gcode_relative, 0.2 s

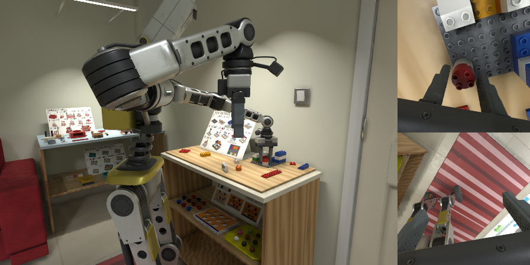R 349 -330 349, 0 0 -100, 0 -100 0, 110. L 553 395 56, 0 0 -100, 98 20 0, 40. Base. Camera 315 -889 442, -10 98 -18, 100 10 -2

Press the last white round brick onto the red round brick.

G4 P0
